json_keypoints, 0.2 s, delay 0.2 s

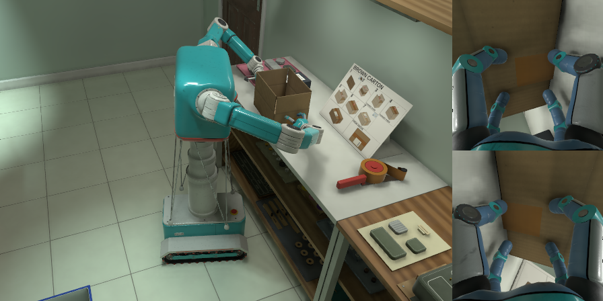R 438 -58 49, -20 92 -33, 63 38 68, 72, tips 0 -40 123, 41 0 123, 0 45 123, -40 0 123. L 369 247 51, 23 -92 -32, -73 6 -68, 72, tips 0 40 123, 40 0 123, 0 -46 123, -39 0 123. Base. Camera -42 -1612 1112, 8 78 -61, 100 -9 2
{"right": {"points": [462.4, -168.4, 88.4, 409.1, -75.0, 18.1, 466.9, -40.3, 80.2], "thumb": [0.0, -40.2, 123.2], "index": [41.5, 0.0, 123.4], "middle": [0.0, 44.8, 123.3], "ring": [-39.6, 0.0, 123.0]}, "left": {"points": [341.4, 357.5, 90.1, 335.2, 250.0, 20.0, 402.7, 244.8, 82.5], "thumb": [0.0, 39.9, 123.2], "index": [40.2, 0.0, 123.0], "middle": [0.0, -45.5, 123.1], "ring": [-39.4, 0.0, 123.4]}, "base": [0.0, 0.0, 0.000]}

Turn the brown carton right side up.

{"right": {"points": [463.4, -171.5, 90.6, 411.4, -78.0, 21.8, 464.4, -44.9, 78.4], "thumb": [0.0, -40.1, 123.2], "index": [39.5, 0.0, 123.4], "middle": [0.0, 37.1, 123.1], "ring": [-39.9, 0.0, 123.0]}, "left": {"points": [340.9, 360.2, 90.7, 334.6, 253.1, 21.5, 398.9, 247.0, 79.8], "thumb": [0.0, 40.9, 123.0], "index": [39.6, 0.0, 122.9], "middle": [0.0, -40.0, 124.5], "ring": [-40.2, 0.0, 122.6]}, "base": [0.0, 0.0, 0.001]}
